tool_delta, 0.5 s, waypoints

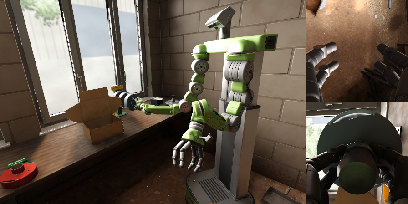R -201 452 1490, -55 -3 84, -2 100 1, 37, tips 20 -23 145, 18 29 146, -18 30 146, -18 -24 146. L 111 443 542, -36 75 -55, -75 -59 -31, 68, tips 18 42 146, 18 -42 147, -18 -42 147, -18 41 146. Base. Camera 654, -2 29 96, 100 5 0

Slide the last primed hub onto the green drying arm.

R501500501499501501503t500499500i500501501m500501501r500498500 L501500500500500500500t500500500i500501500r500500500 B500500500
